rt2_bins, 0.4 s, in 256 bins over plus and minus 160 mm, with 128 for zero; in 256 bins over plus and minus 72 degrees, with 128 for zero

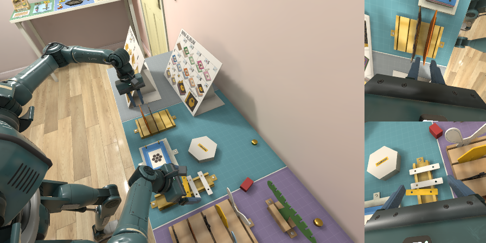R 530 -164 50, 64 -2 -77, -3 -100 0, 108. L 472 252 121, 6 -18 -98, -100 2 -6, 26. Base. Camera 434 -433 711, 22 62 -75, 91 -40 -7

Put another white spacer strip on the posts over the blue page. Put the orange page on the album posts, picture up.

0 136 129 113 128 128 128 6 130 127 103 128 128 128 194 128 128 128
